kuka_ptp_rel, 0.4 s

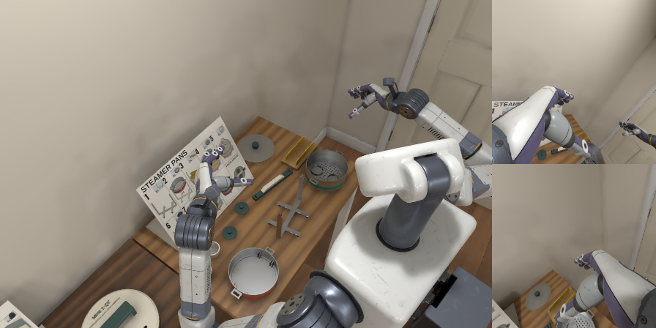R joints -42 57 55 124 56 -51 81, 462 -502 349, 64 42 -64, 58 -81 4, 96, tips 15 -12 123, 21 106 124, 4 106 125, -13 107 122, -28 104 102. L joints 33 24 -5 135 67 -74 69, 451 59 498, -2 -95 -32, -98 9 -19, 96, tips 15 12 123, 21 -106 124, 4 -106 125, -13 -107 122, -28 -104 102. Torso joints 851. Base. Camera -30 459 1233, 48 -44 -76, -70 -71 -3

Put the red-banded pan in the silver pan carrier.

R: PTP_REL {A1 -0.18, A2 -0.48, A3 0.12, A4 -0.10, A5 1.25, A6 -0.84, A7 0.25}
